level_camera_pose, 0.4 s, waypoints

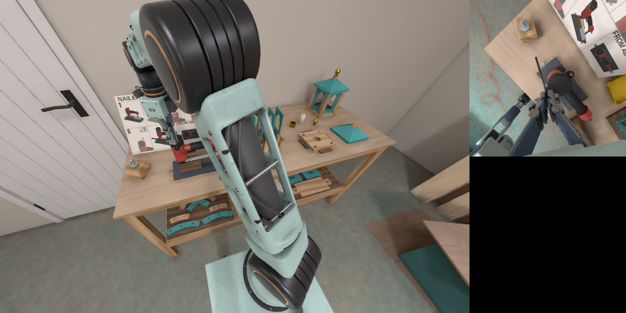R -240 392 468, -1 100 1, 13 -1 99, 3. Base. Camera 616, 0 72 69, 100 0 0
R440598367499600501513499599003 B500500500

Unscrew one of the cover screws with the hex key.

R440599367500600500512500599000
